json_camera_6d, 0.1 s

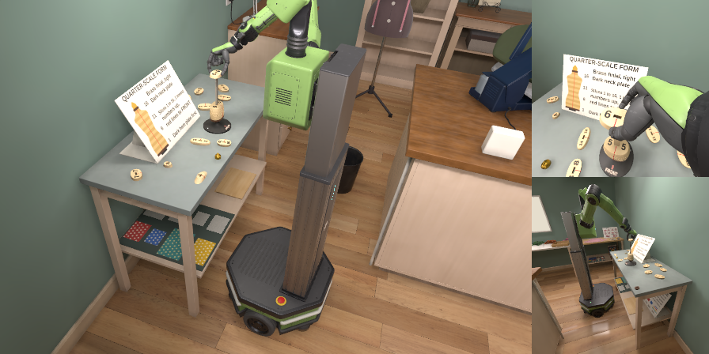R -219 -465 1717, -22 96 17, -95 -25 18, 27, tips 16 17 124, 15 73 125, 6 45 63, -10 42 56. Base. Camera 1811, 6 -77 -64
{"arm": {"position": [-0.219, -0.465, 1.717], "rotation": [-0.212, 0.119, -0.970, -0.953, -0.247, 0.178], "gripper": 0.027, "thumb": [0.016, 0.017, 0.124], "index": [0.015, 0.073, 0.125], "middle": [0.006, 0.045, 0.063], "ring": [-0.010, 0.042, 0.056]}, "base": [0.000, 0.000, 0.000]}

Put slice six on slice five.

{"arm": {"position": [-0.220, -0.460, 1.720], "rotation": [-0.221, 0.136, -0.966, -0.950, -0.255, 0.182], "gripper": 0.012, "thumb": [0.016, 0.030, 0.122], "index": [0.016, 0.062, 0.123], "middle": [0.006, 0.045, 0.063], "ring": [-0.010, 0.042, 0.057]}, "base": [0.000, 0.000, 0.000]}
